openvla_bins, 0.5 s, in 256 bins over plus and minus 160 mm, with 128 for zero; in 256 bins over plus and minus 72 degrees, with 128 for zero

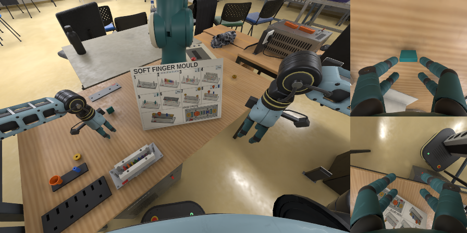R 248 45 448, 0 60 80, -59 64 -49, 48, tips 19 -32 131, 19 32 131, -19 32 131, -19 -32 131. L -321 61 638, 12 50 86, -74 -53 41, 41, tips 19 29 131, 19 -28 131, -19 -28 130, -19 28 131. Base. Camera 591, 0 -61 -79

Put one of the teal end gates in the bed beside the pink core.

128 128 128 128 128 128 110 128 128 128 128 128 128 128 128 128 128 128 128 128 128 128 128 128 128 39 128 126 128 128 130 128 128 129 129 128 127 128 128 128 128
